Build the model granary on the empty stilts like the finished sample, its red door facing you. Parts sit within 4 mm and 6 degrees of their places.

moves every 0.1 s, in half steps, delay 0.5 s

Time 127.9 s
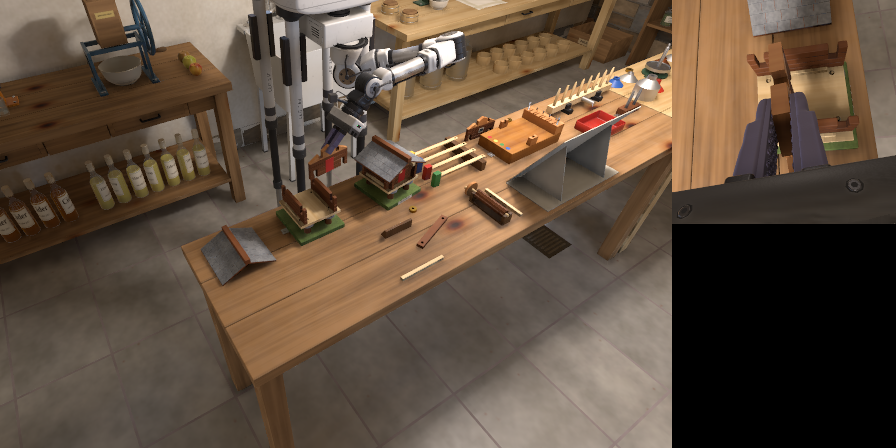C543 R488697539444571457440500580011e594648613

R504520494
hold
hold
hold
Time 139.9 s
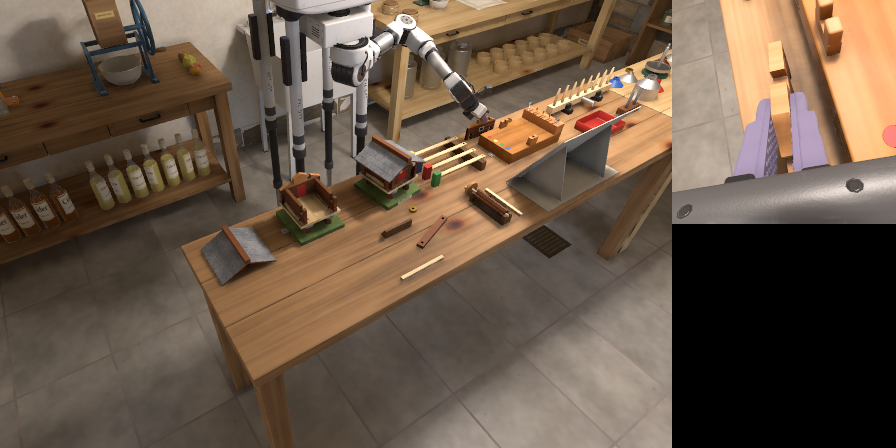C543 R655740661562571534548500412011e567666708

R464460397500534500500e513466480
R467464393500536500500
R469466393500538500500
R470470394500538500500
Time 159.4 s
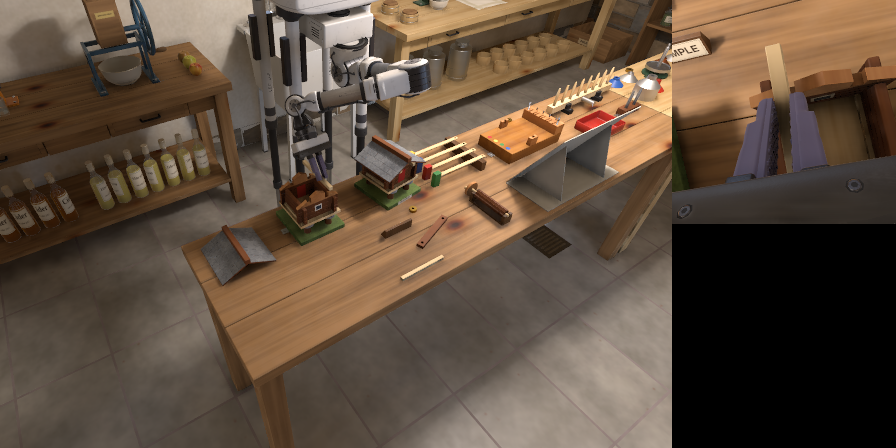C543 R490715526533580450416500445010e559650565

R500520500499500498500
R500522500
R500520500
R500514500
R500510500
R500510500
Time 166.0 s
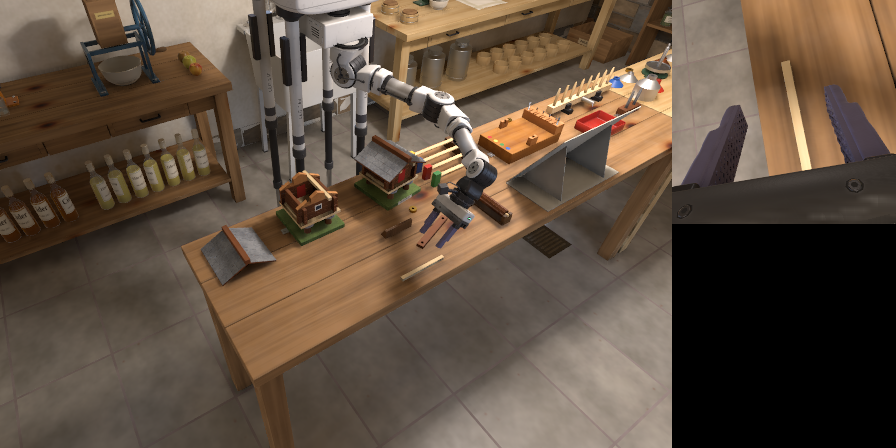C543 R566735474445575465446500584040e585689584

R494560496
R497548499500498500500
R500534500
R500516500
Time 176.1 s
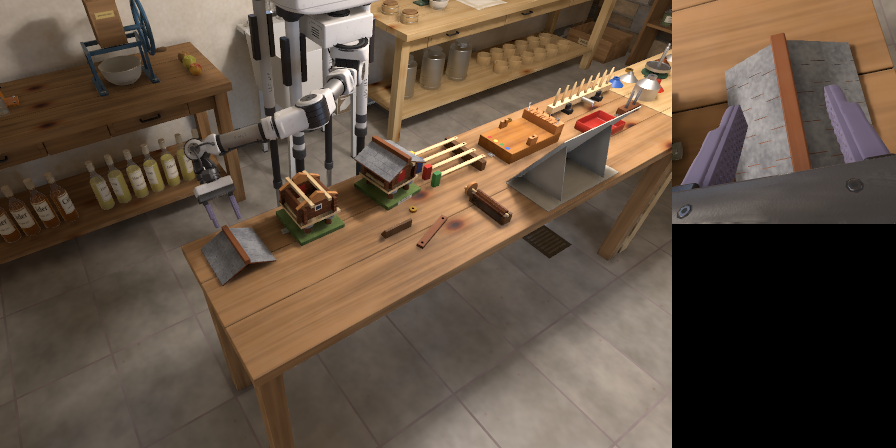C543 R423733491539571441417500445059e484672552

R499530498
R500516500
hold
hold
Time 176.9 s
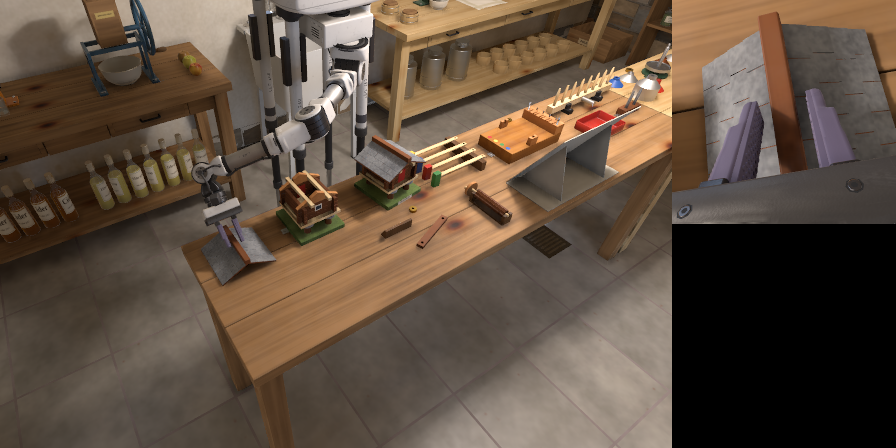C543 R425748487540570441417500444033e483681552

hold
hold
hold
hold
R500476500
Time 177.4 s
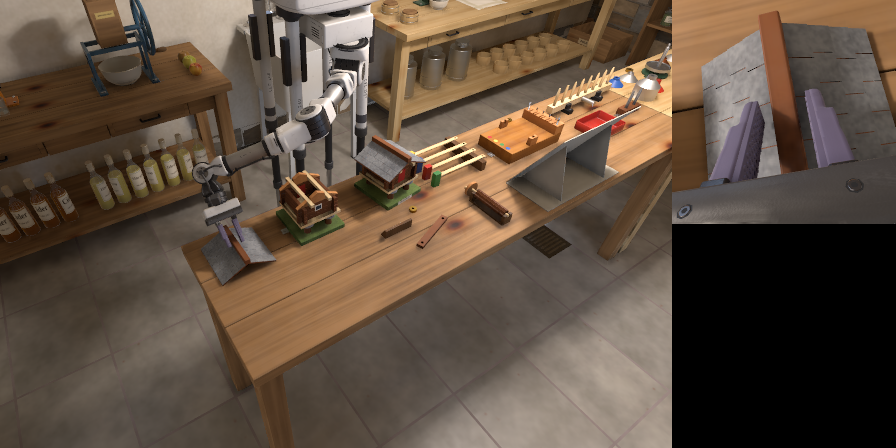C543 R425748487539571442417500444018e483681552

R503450501
R510420506
R519404515
R531398527
R545402536
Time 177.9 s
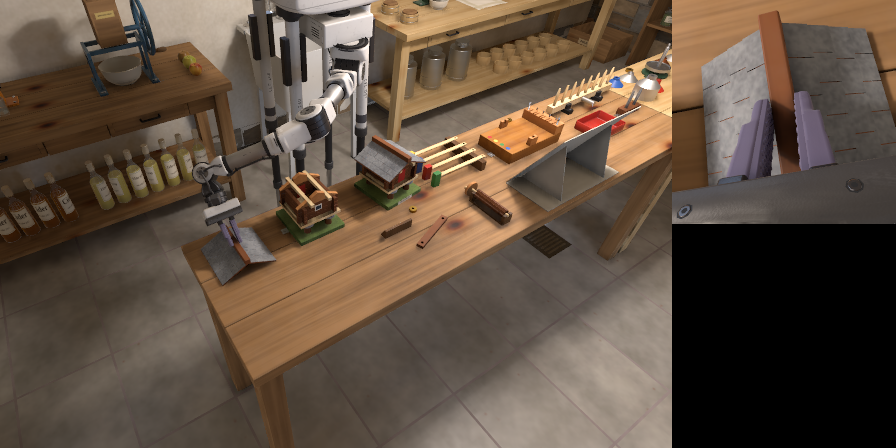C543 R425745487539571442417500444017e483680551

R556410546
R565420555
R571432561
R576440563
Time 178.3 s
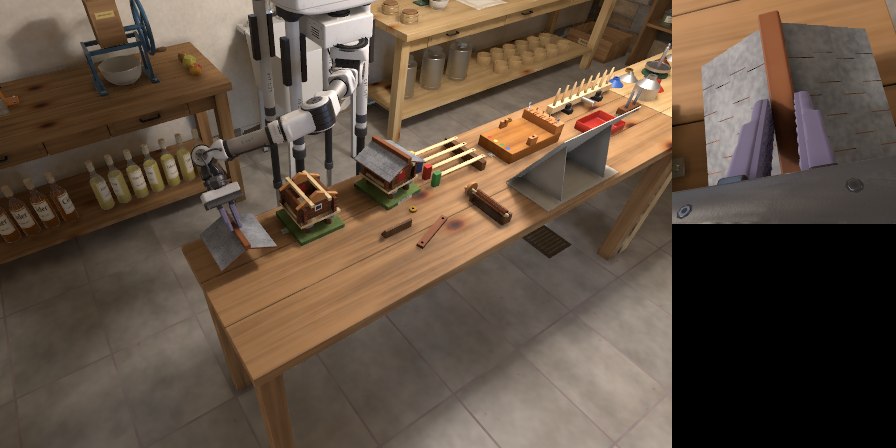C543 R429729490539571441417500444017e491669550

R578444566
R580446567
R580448567502500499500
R580452567
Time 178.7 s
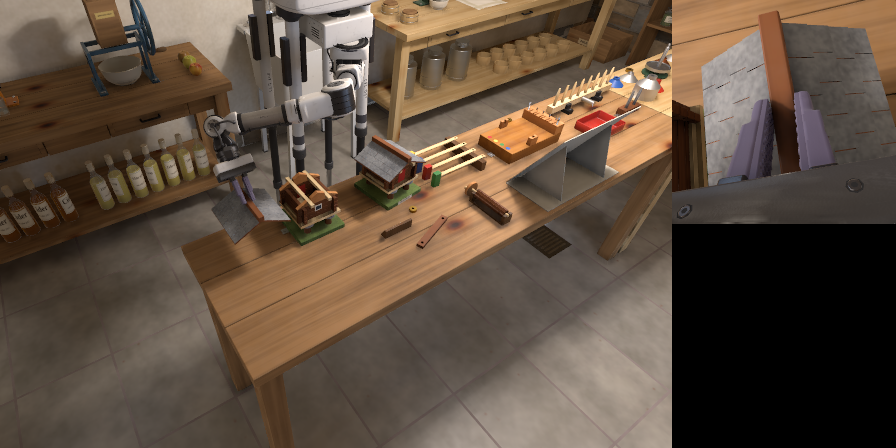C543 R442712501539571441417499445017e507657549

R579462570
R578476566
R565502555
R549526540
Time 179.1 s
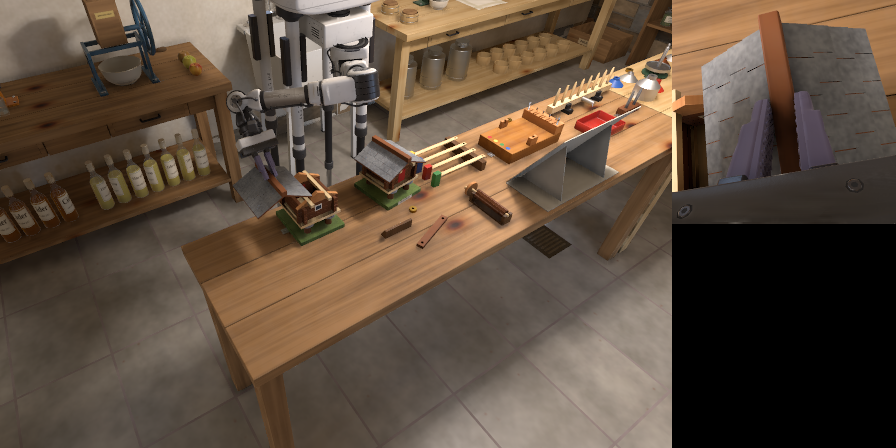C543 R458700515538571441417500445017e525648553

R527536522
R510534511500500500500
R502520504
hold
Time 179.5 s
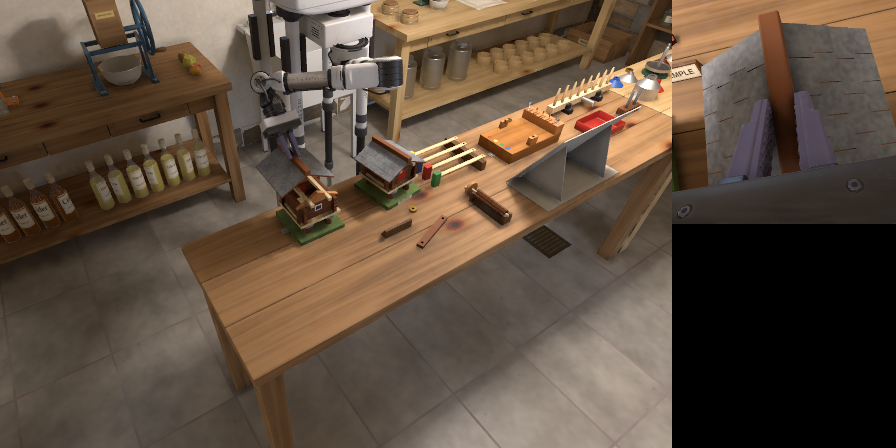C543 R474695528538571441416500445017e540643558

hold
hold
R506504490
R513512482
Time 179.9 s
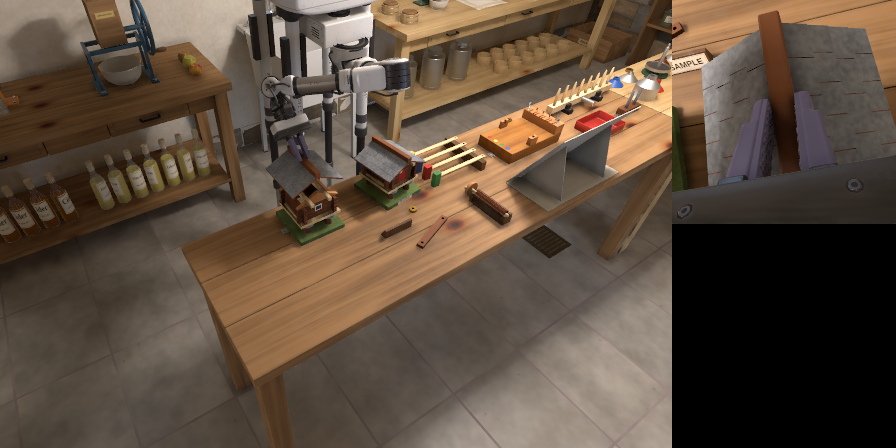C543 R477702531539571441417500445017e543646558

R515524481
R511532486498500501500
R506536490
R503534496
R500526500
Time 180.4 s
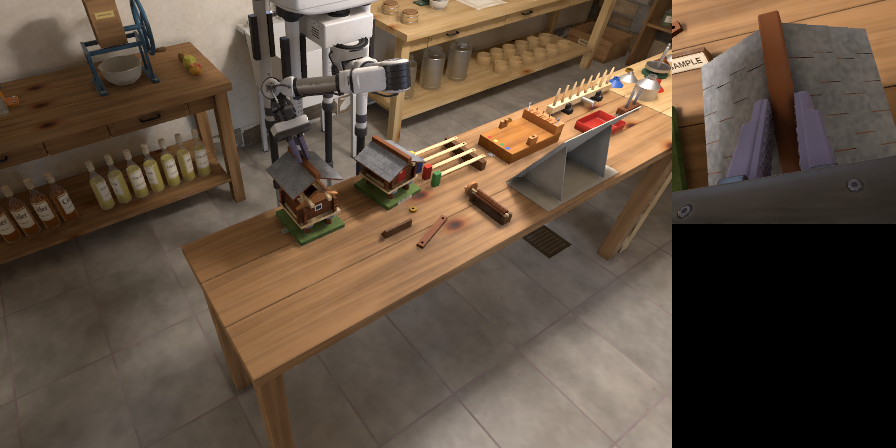C543 R478703530539571441417500445017e545647559

R498518501
R498512501
R500510500
R501510502
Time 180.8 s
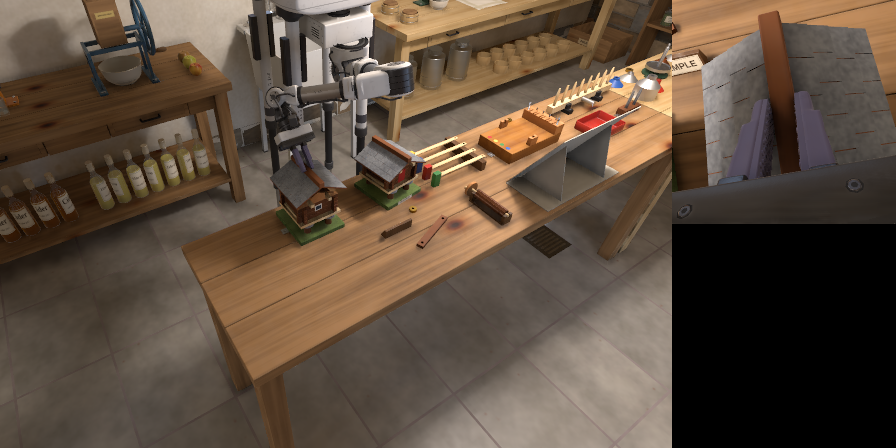C543 R480710527539571441417499445017e546650558

R500510500
R498508501
R498508501
R500506500
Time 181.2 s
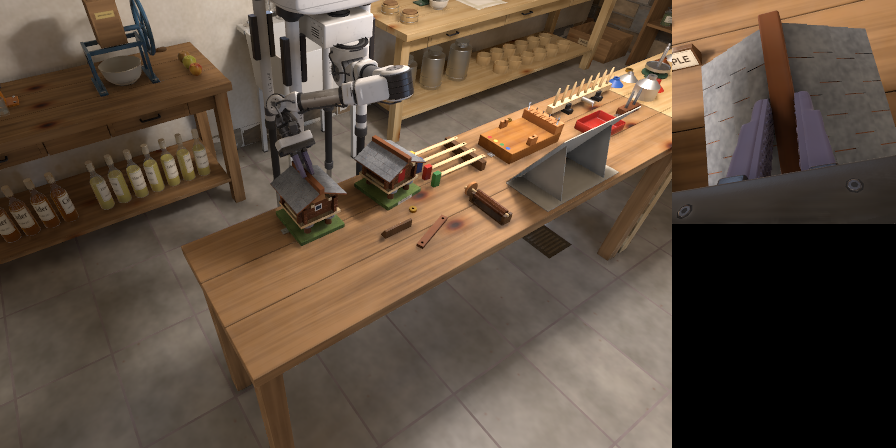C543 R480714527538571441417499445017e545652557

R500504500
R500502500
hold
hold
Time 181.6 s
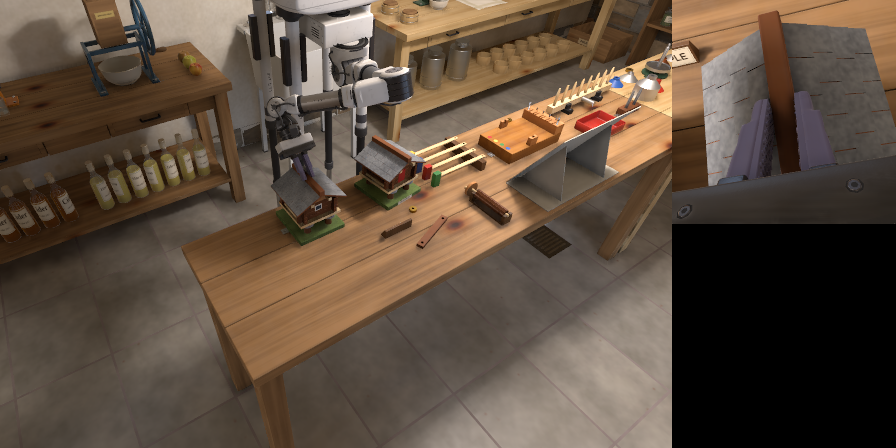C543 R480716527538571441417499445017e545653557

R500500500498500501514
hold
hold
hold
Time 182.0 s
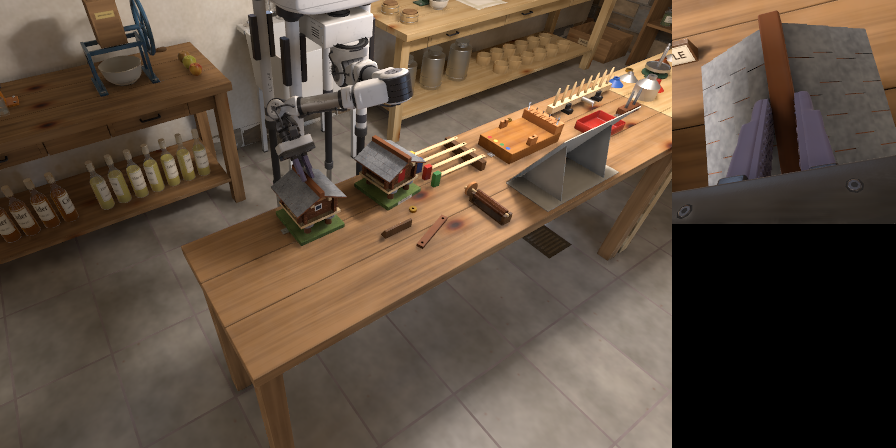C543 R480717527539571441417500445017e545653556

hold
hold
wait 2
R500478500500500500540
R496452504500500500540
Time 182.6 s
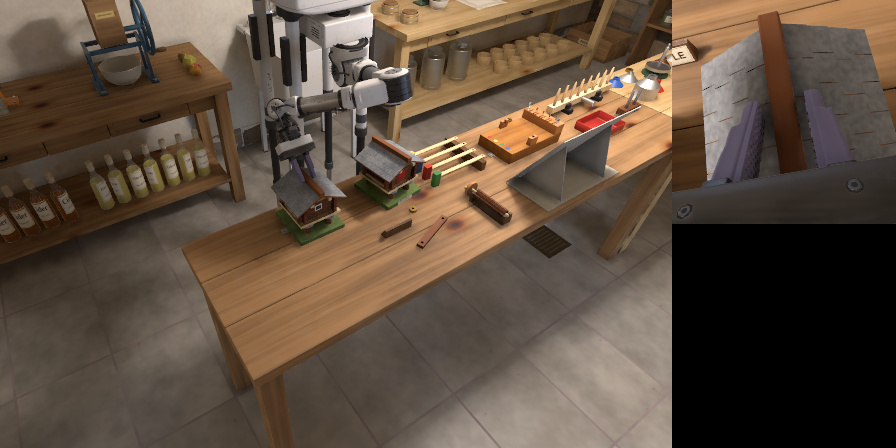C543 R480717527538571441417499445031e545653556

R483432524500500500540
R469426545500500500540
R460428558500500500540e459454503
R458434563500500500540e451430513
R461444560499500498540e449434514
R466456553499500498537
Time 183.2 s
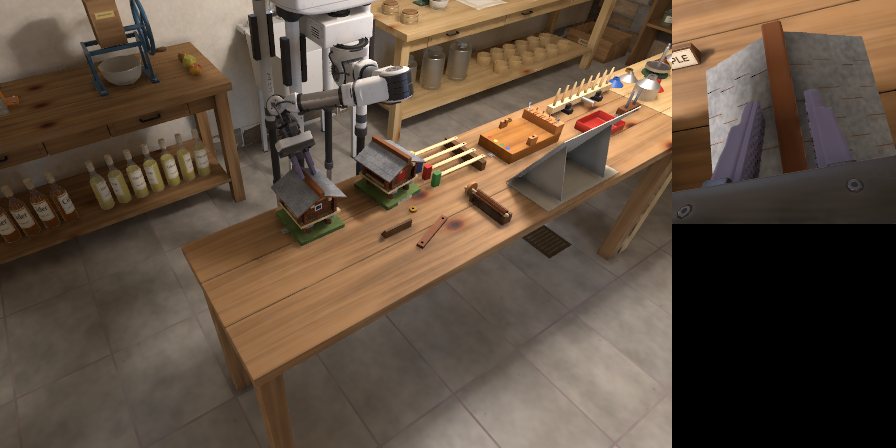C543 R479708529538571441417499445038e544649558

R474468538
R483478524
R491488513
hold
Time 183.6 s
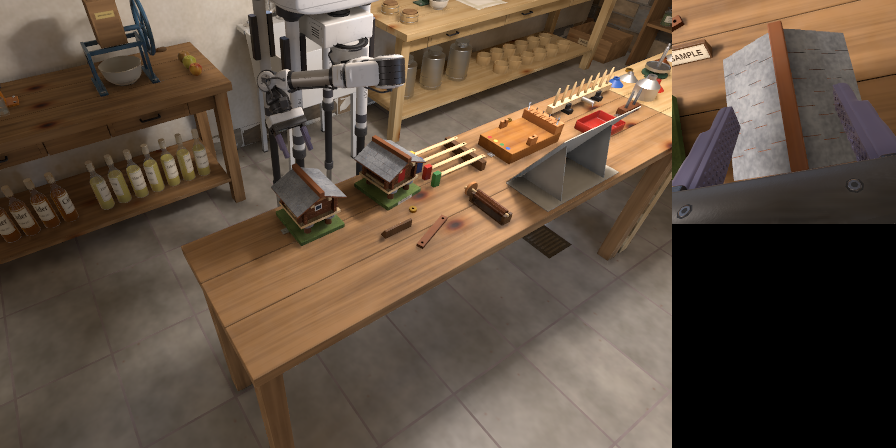C543 R471695540538571440416499445081e535637560

R500500500
hold
hold
hold
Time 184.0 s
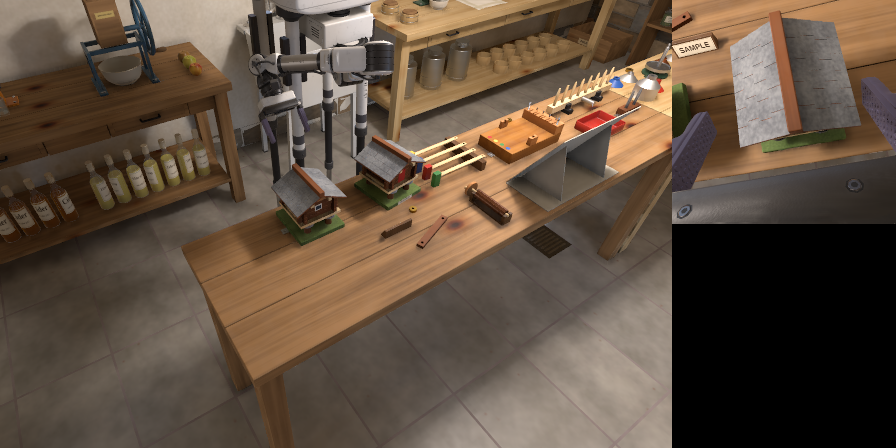C543 R466689548538570440416499445110e530634560

hold
hold
hold
hold
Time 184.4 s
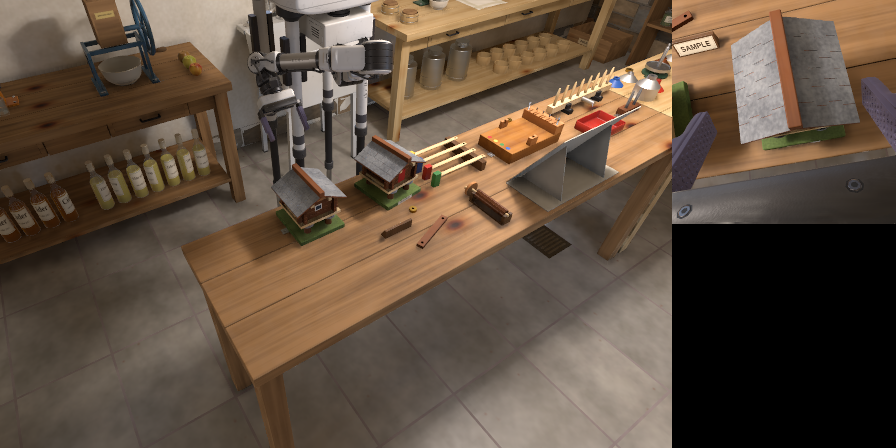C543 R466689548539570440416499445110e530634560

hold
hold
hold
hold
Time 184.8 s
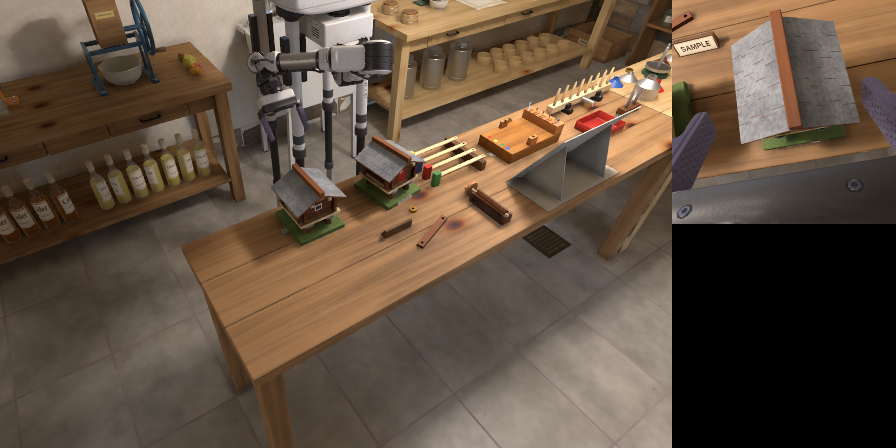C543 R466689548539570440416499445110e530634560

hold
hold
hold
hold
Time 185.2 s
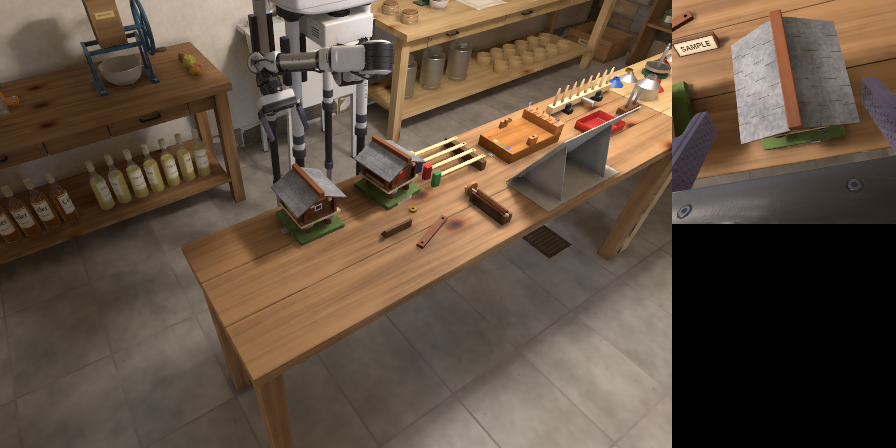C543 R466689548539570440416499445110e530634560

done
